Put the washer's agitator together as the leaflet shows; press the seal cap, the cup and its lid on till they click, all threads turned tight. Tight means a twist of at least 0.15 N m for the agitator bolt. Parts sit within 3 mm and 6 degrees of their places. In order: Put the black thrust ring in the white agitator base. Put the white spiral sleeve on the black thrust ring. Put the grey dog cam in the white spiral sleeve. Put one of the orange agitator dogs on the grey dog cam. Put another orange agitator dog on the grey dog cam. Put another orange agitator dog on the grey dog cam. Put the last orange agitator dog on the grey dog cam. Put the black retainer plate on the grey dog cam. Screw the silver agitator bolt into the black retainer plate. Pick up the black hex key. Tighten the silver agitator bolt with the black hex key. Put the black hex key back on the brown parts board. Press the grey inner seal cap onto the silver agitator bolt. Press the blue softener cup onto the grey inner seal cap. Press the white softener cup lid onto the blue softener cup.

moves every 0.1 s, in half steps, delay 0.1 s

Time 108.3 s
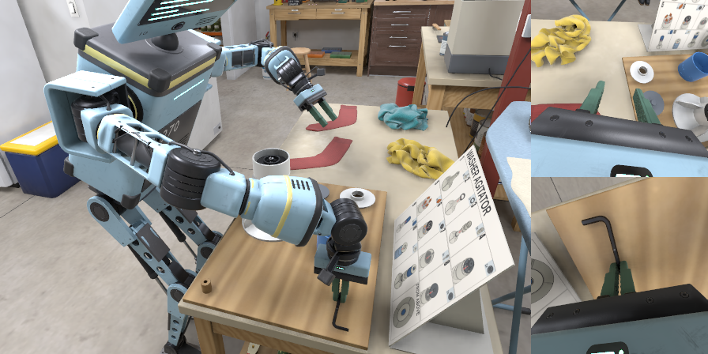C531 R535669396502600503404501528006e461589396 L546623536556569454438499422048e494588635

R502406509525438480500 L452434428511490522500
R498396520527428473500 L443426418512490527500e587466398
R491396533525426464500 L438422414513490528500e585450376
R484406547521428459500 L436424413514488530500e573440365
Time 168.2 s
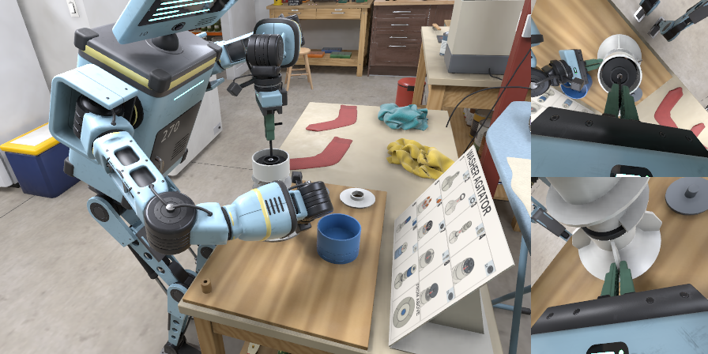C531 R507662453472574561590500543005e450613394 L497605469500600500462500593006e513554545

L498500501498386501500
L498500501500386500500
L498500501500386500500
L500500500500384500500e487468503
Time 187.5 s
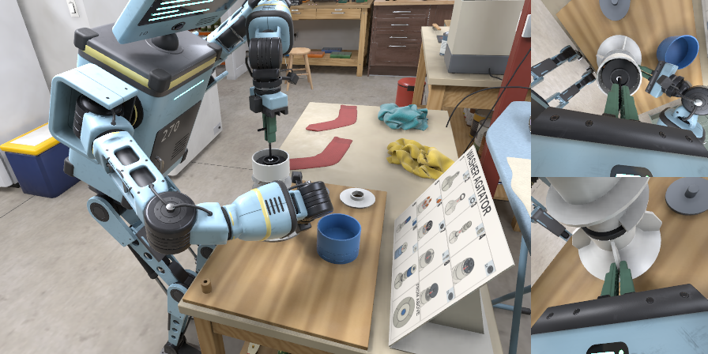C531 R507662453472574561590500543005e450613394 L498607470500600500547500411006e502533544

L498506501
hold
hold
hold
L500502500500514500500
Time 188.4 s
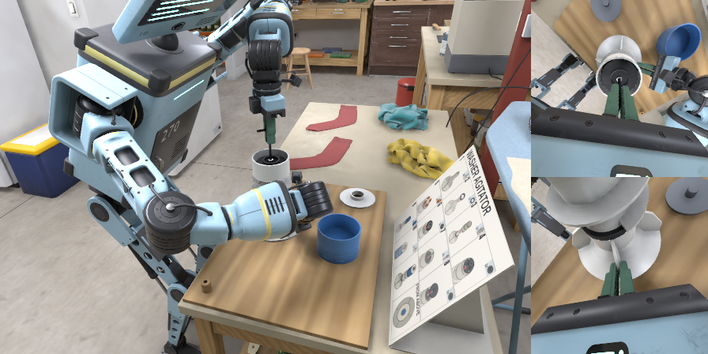C531 R507662453472574561590500543005e450613394 L498608470500600500528500404006e504535545

L500502500500534500500
L500502500500534500500
L500502500500534500500
L500502500500534500500
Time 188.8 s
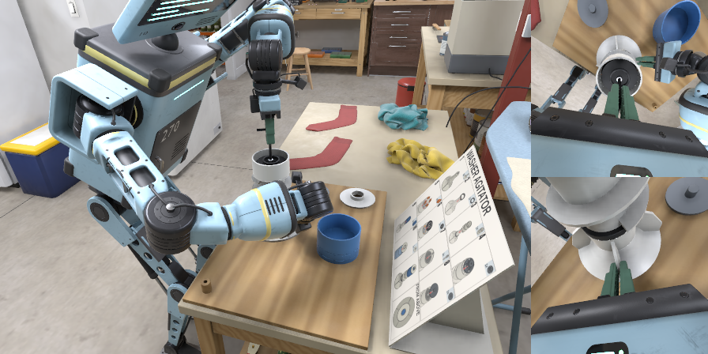C531 R507662453472574561590500543005e450613394 L498608469500600500502500400006e505538545

L500502500500534500500
L500502500500526500500
L500502500500516500500
R500500500500500500500 L500500500500498500500
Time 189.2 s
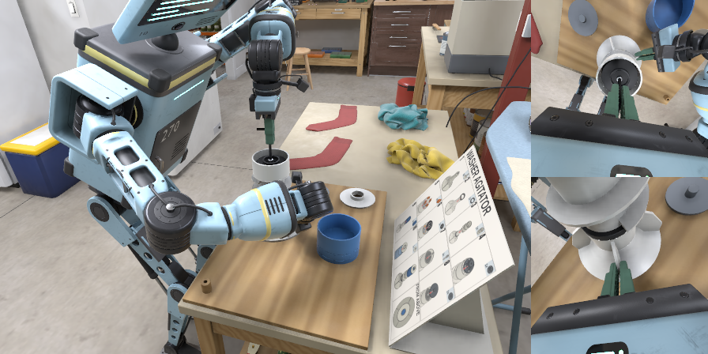C531 R507662453472574561590500543005e450613394 L498608469500600500482500402006e506539545

hold
hold
hold
hold
R500500500500500500519 L500500500500492500500
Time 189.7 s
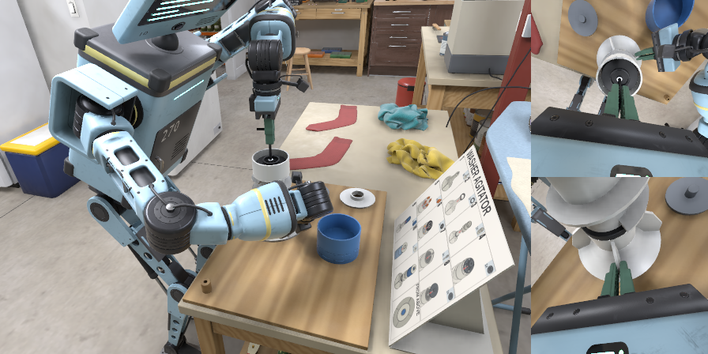C531 R507662453472574561590500543005e450613394 L498608469500600500484500401006e506539545

L500498500500486500500
L500492500500490500500
R502496499 L500482500500498500500
R507482486 L503476503500512500500
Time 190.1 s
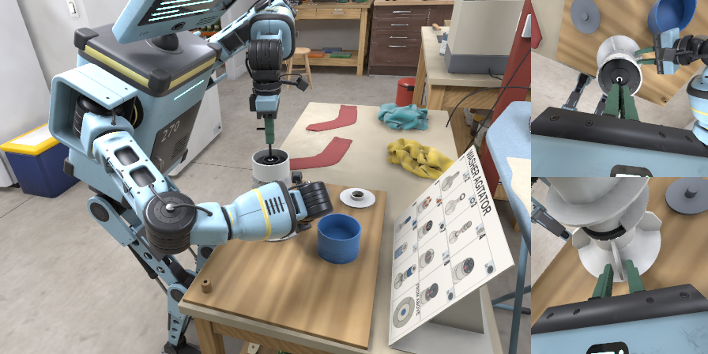C531 R507662453472574561590500543024e450613394 L497607469500600500490500400006e506538545

R513466474 L502474506498524501500
R511456476506504501500 L502474506498528501500
R509446485511510501500 L502476506501526502500
R507428496521520501500 L501486502501516502500
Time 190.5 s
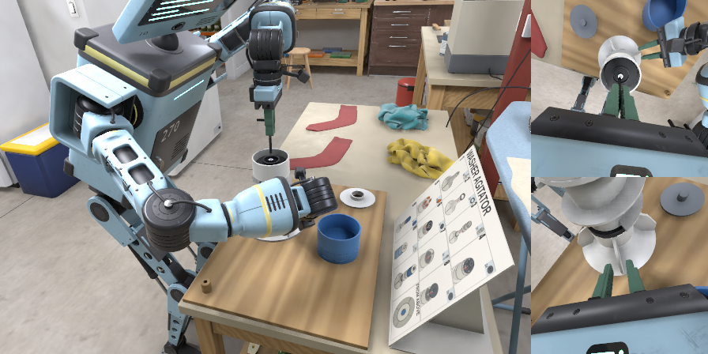C531 R509654449473573563591499540024e449609392 L498601471499600499473499404006e506538547

R507406505531528500500 L500496500
R506388508537536501500 L500500500
R508372509542540501500
R503370510547542500500e440494464
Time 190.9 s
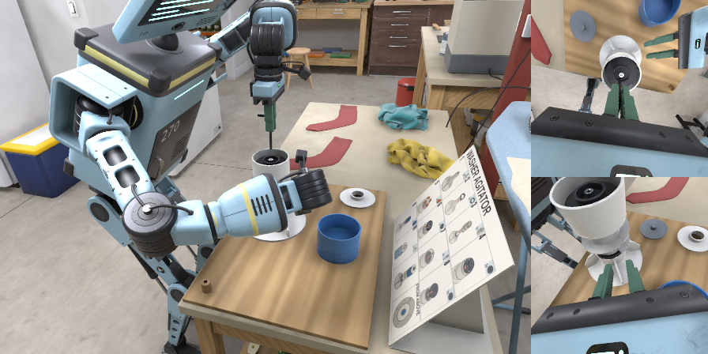C531 R511632449490555583598492517024e440608385 L498600471499600500469499405006e506538547

R495382517548542502500e431500466
R471416534551540502500
R447456549552536504500
R444484546542528504500
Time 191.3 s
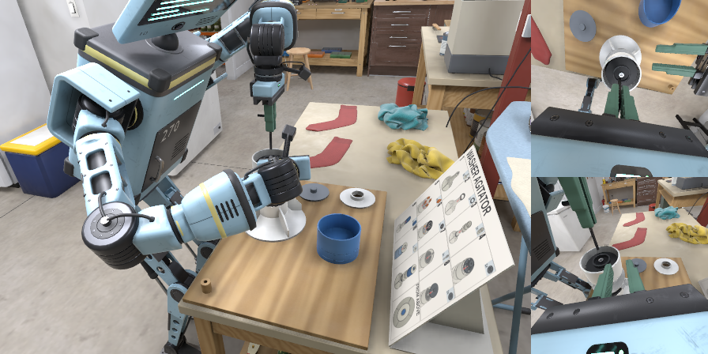C531 R507610455518522596598493483024e421611379 L498600471499600500469499405006e507538547

R457500535530520502500
R474504532518512500500
R486504530513506500500
R497502531
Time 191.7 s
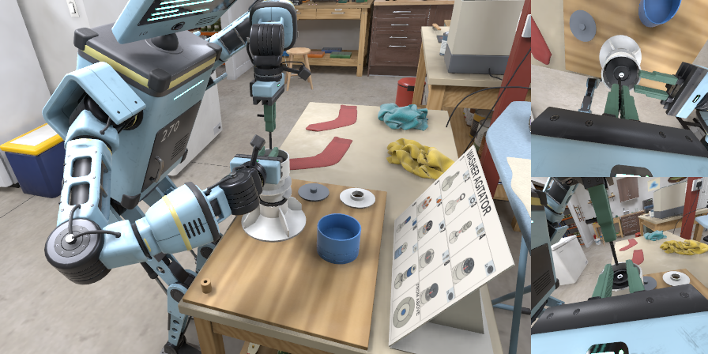C531 R499609462531503595595499469024e412616379 L498600471499600500469499405006e506538547

R504502533503500500500
R508502532
R508502529
R507500518
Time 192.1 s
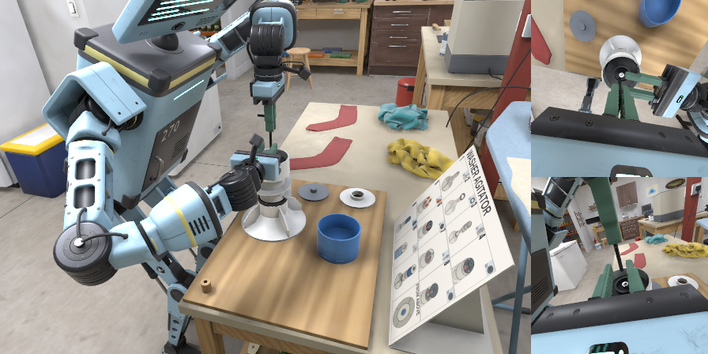C531 R499610470531501595595500469024e416619381 L498600471499600500469500405006e506538547

hold
hold
hold
R500500500500502500476
hold
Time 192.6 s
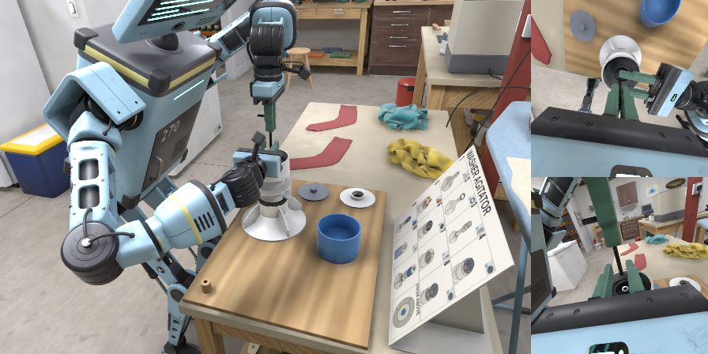C531 R500610471531501595595500469024e416619381 L498600471499600500469499405006e506538547

hold
hold
hold
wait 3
L500500500499500498535
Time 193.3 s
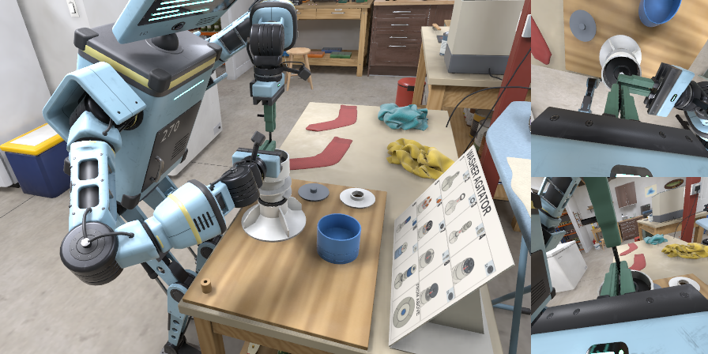C531 R500610471532501595595501468006e416619381 L498600471499600500469499405006e506538547

hold
hold
L500500500
hold
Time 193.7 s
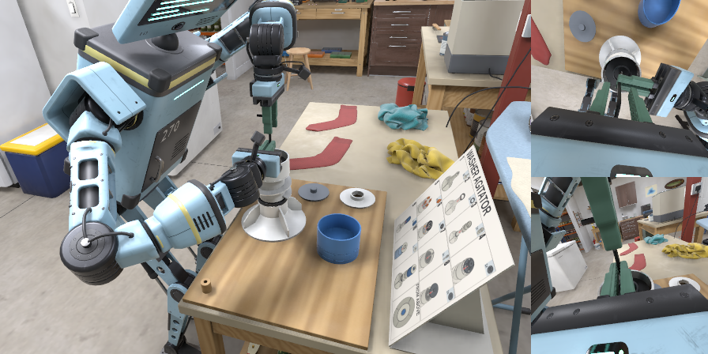C531 R500610471532501595595500468006e416619381 L498600471499600499469499405041e506537548

hold
Le506510498
Le520536496
L500502500501500502500e527552496
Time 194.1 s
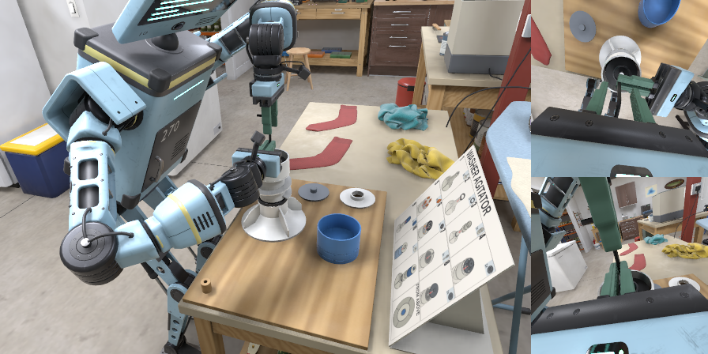C531 R500610471532501595595500468006e416619381 L498600471499600499469499405041e508541548

Le526556494
Le523558494
Le521562491
Le515558487
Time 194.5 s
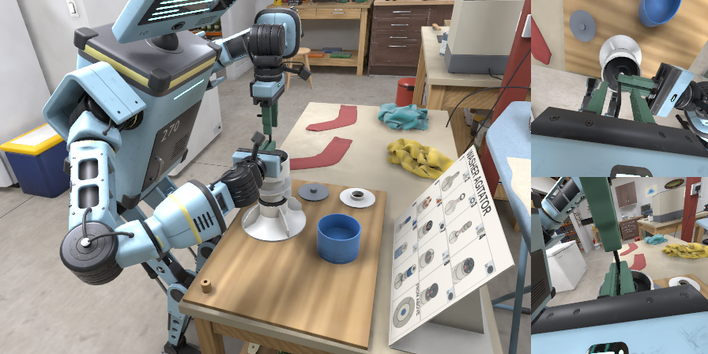C531 R500610471532501595595500468006e416619381 L498600471499600500469499405041e514554546

L500492500e508540488
L500466500e498500494
L500438500499500498500e484450500
L500416500495504497500e479432509
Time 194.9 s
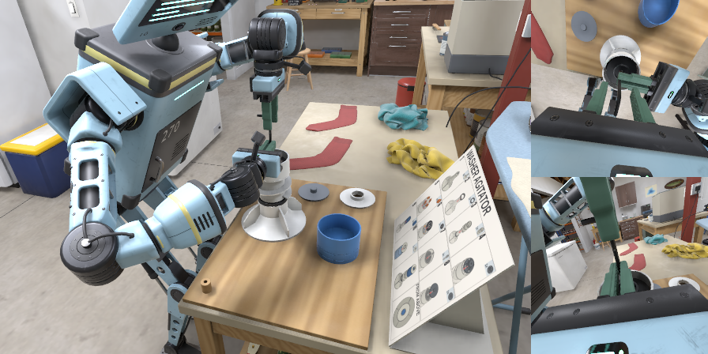C531 R500610471532501595595500468006e416619381 L498592470499600499469499405041e513554545

L510420510491510495500e488448523
R500500500 L539458535486518489500e512484560
R502494499499500506500 L564506559479522484500
R505480496496502527500 L573544570476524481500
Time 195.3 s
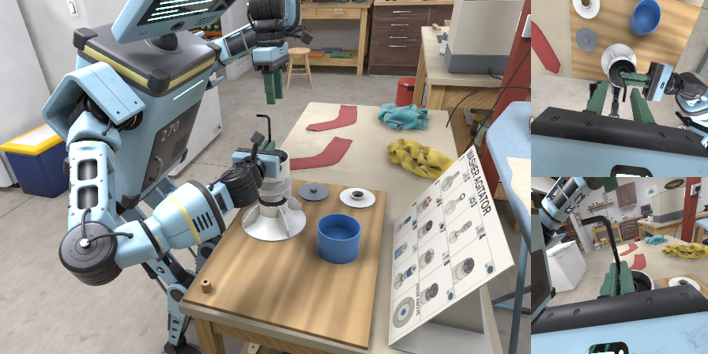C531 R500609471532501595595502468006e416618380 L506583477507599488457492410041e515550558

R510472487494506549500 L567568566478524479500
R521484462490516567500e508406465 L558588556479524478500e525580606
R532500438491524577500e504404471 L551600546481522477500e516590598
R540512423491530580500e508420481 L546606540481522477500e501586592
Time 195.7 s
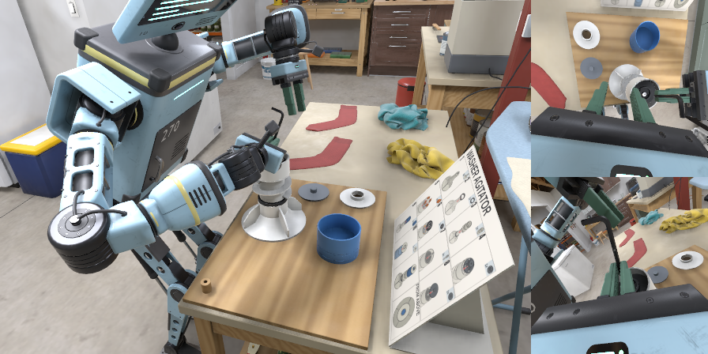C531 R504606463536523590580542457006e418600374 L519601490519593469440486421041e521566582

R544520418489532581500 L542608538482522478500
R543526416491536580500 L539608535481520477500
R543532416491542577500 L535610531483520476500
R539540419491548572500 L529614526483520476500
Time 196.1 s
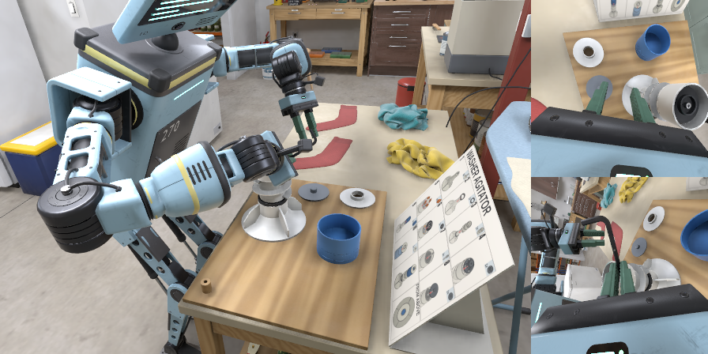C531 R514611445537551578529573438006e422588373 L528626498529583453426488434041e518585601

R539548421490556567500 L524616519483520476500e467572561
R539556424491562562500 L514614511483520473500e467570542
R536562427490564557500 L508606504486516473500e470568527
R533566429489568553500 L502586499489512480500
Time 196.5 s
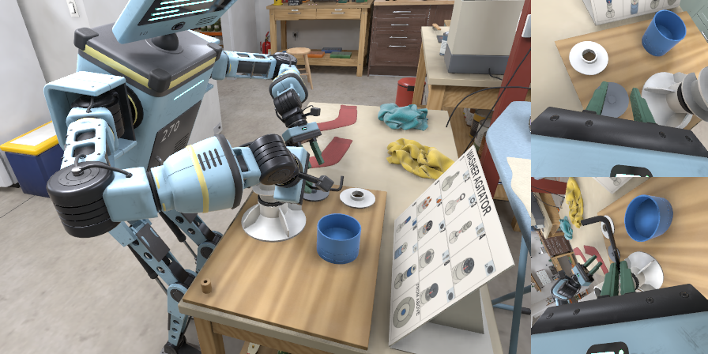C531 R522624428537574557464568436006e428582374 L531650500536570438415496447041e511600611

R531568431486572550500 L502558499491508486500
R528574433485574545500 L502528499
R526574434484574544500
R525574436483574542500e565488532
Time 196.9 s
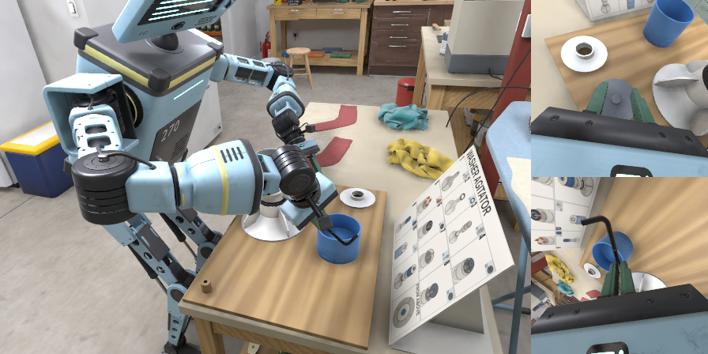C531 R529639413531591529415540465006e437580378 L531658500538565434413500450041e508606612

R523576440482574541500
R522576441482574541500
R518578444483570540500 L500500500
R516580456487558531500
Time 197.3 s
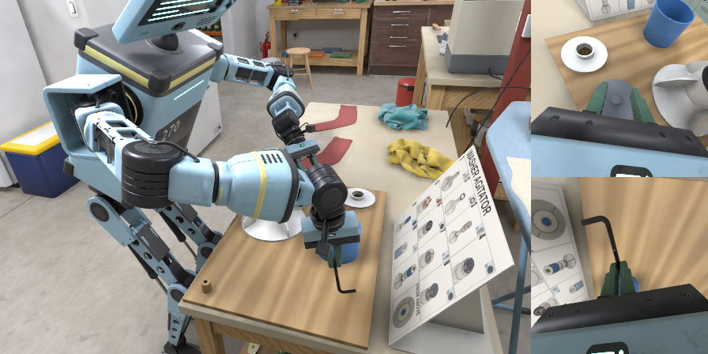C531 R533656399509599505402509515006e454582389 L531658500538566435414500450041e508606612

R511576473492540522500
R504560489496520511500
R500540500
R498528501
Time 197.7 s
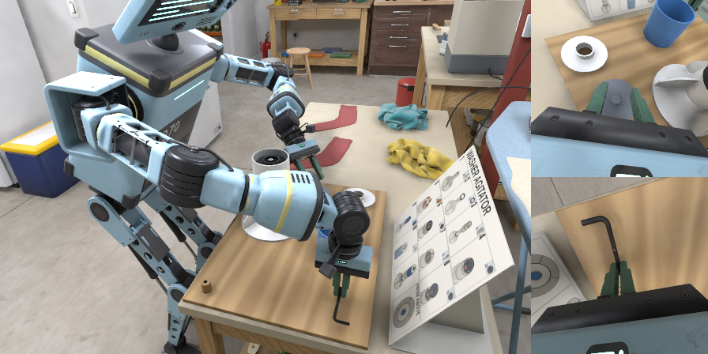C531 R535669395500600500406500534006e462589398 L531658500538566435414500450041e508606612

R500522503
R501512502
hold
hold
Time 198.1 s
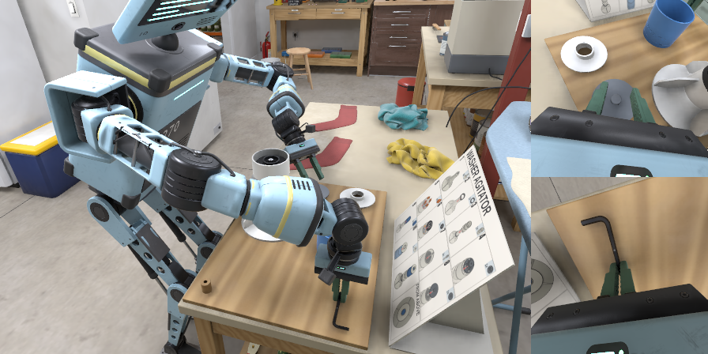C531 R535671395500600500406500533006e462591398 L531658500538566435414500450041e508606612

R498502501500500500514 L500520500
R498500501 L501538502502500499500
R500486500 L498540501
R502470499 L500532500e496512495
